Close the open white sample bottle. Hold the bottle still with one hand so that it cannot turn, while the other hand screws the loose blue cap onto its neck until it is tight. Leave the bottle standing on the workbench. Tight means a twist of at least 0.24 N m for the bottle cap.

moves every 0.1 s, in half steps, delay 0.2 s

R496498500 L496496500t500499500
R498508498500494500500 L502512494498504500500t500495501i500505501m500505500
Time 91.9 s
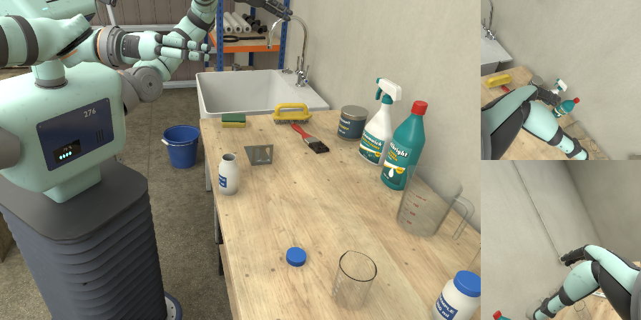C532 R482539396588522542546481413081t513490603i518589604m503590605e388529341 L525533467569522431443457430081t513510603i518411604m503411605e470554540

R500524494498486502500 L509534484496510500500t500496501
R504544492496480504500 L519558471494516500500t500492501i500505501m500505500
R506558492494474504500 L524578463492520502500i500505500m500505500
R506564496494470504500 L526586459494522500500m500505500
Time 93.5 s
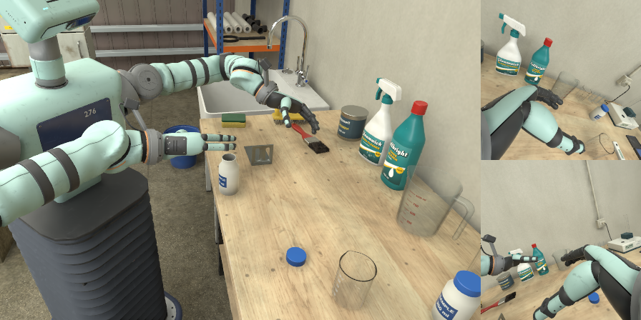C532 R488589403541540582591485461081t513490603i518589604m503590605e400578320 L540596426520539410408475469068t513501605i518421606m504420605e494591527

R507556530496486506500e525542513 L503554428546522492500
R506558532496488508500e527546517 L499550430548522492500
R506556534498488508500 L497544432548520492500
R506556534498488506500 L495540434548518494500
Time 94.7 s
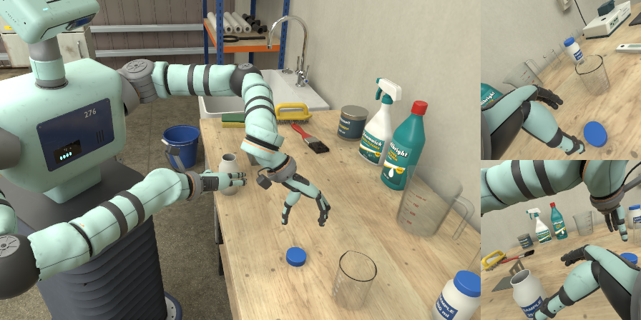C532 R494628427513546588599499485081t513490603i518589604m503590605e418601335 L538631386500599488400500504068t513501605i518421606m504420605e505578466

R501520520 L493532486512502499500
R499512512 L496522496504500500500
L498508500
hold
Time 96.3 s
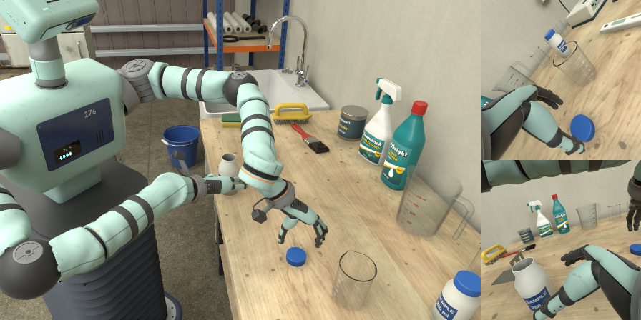C532 R494633432513547587599500485081t513490603i518589604m503590605e420609340 L537639382500600500400500507068t513501605i518421606m504420605e503581458

R504518544t500506500i500495500m500495500e508546540 L496536502t500497500i500504500m500505500e498514490
R504518540t500506500i500495500m500495500e508538536 L496532500i500504500m500505500e495510488
R502514532t500505500i500496500m500495500e507524530 L496522500t500497500i500504500m500505500
R499510524t500505500i500496500m500495500e505514522 L496516500i500504500m500505500
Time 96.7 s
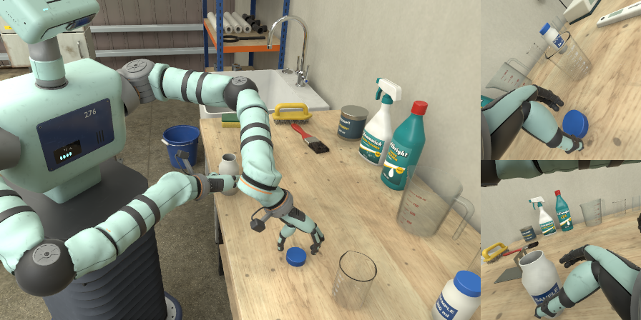C532 R496638441512547588599500486072t513497604i518581606m503583605e423618348 L537647383500600500400500507058t513497605i518426606m504427605e502583456

R499506516t500506500i500496500m500495500e505508514 L498510500t500497500i500504500m500505500
Rt500506500i500496500m500495500e502504506 Li500505500m500505500
R498498502t500505500i500496500m500495500 L498500502t500497500i500505500m500505500
Rt500505500i500496500m500495500 Lt500497500i500505500m500505500
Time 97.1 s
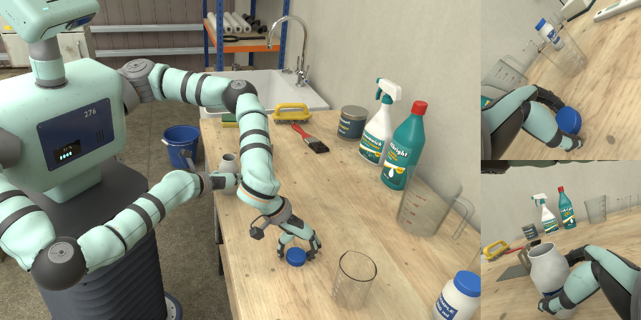C532 R496641445513547588599500486060t513504604i518576605m504577605e423620351 L536651382500600500400500507050t513494605i518431605m504433605e502585456

Rt500505500i500496500m500495500 Li500505500m500505500
Rt500499500i500500499m500501500 Lt500501500i500505500m499500500
Rt500511500i500494500m500497500 L496494500t500500499i500501500m500501500
Rt501523497i500487499m500493499 L496482500t500487499i500507499m500504499
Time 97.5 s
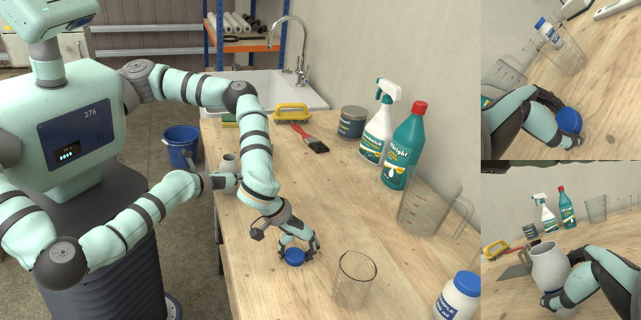C532 R496640445513547588599500485054t513506604i518572605m504573605e423620351 L536651383500600500400500507043t513493605i518437606m504438606e502585456

Rt502532494i500481498m500489498 L496466502500498500500t501475496i500513496m500508497
Ri499481498m500489498 L494446508500486500500t502469494i499519495m500510497
Rt502531493i499479497m500487498 L491430514500472500500i499518495
L485418525500458500500t503468493i499520494m501512497
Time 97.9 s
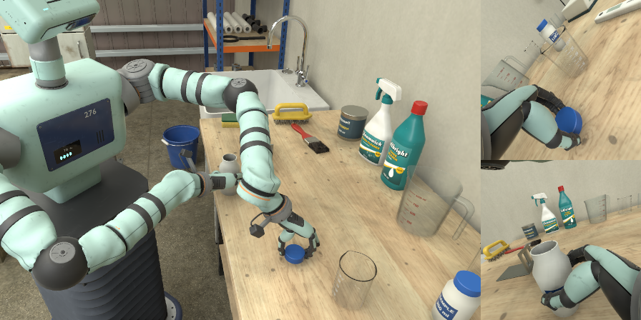C532 R496640445513547588599500485051t513509605i518572605m503573605e423620351 L536646383500600500400500505040t513491604i518438605m503439605e502581456

L478412537500446500500
L472418551502440500500
R500496498 L467424562502438500500
R508492492 L463436570502438500500
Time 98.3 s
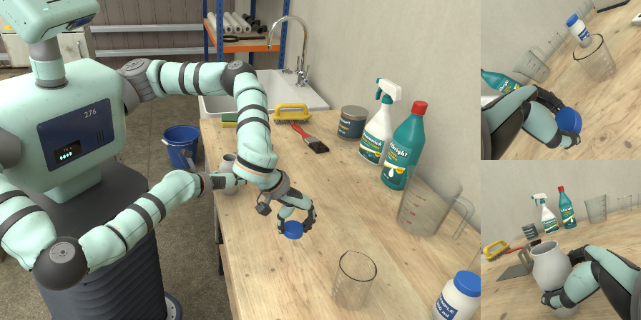C532 R496640445513547588599500485051t513509605i518571605m503573605e423620351 L533629390500600499404500471039t513491605i518439605m503439605e500567457

R519488483 L460446578502438502500
R535490470 L458458582502438502500e500470534
R546492460 L456470586502440500500e500472538
R548498458 L456482588502438500500e498470542
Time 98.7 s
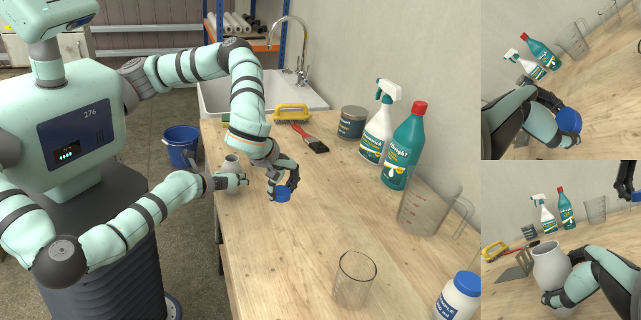C532 R500639442513547588599500486051t513509605i518571605m503573605e425616350 L525616405500600499427500431039t513491605i518439605m503439605e499557463

R542504462 L456492588502438502500
R529508473 L460504578502446502500
R517510483 L465514564502456502500e508506538
R508506492 L476516545502472502500e505506528
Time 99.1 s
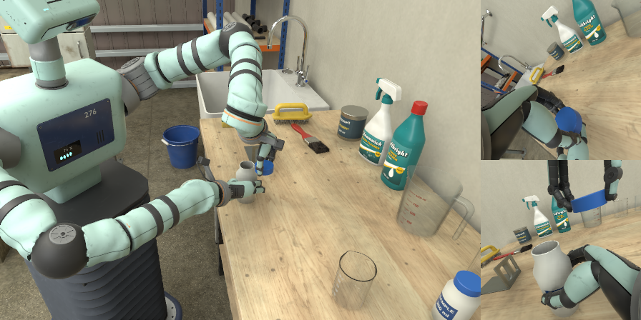C532 R510640434513546588599500486051t513509605i518571605m503573605e428607350 L516614424501600499465500406039t513491605i518439605m503439605e500553475

L483512529500486502500
L491506512
hold
L500500500502500500500
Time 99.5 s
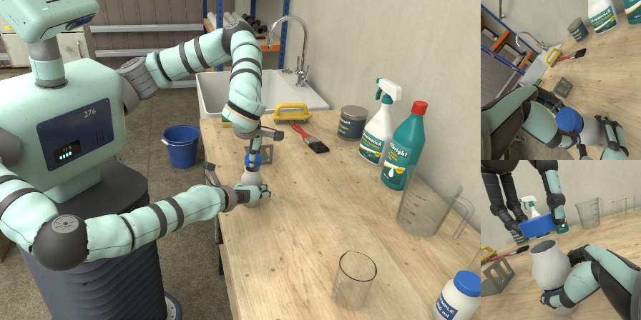C532 R512641432513546588599500486051t514509605i518571605m504572605e429606350 L512617433500600499482499402039t513491605i518439605m503439605e501555480

L498498500
L498498500502500500500
L500504496514500497500
Rt499531492 L502512492524500495500
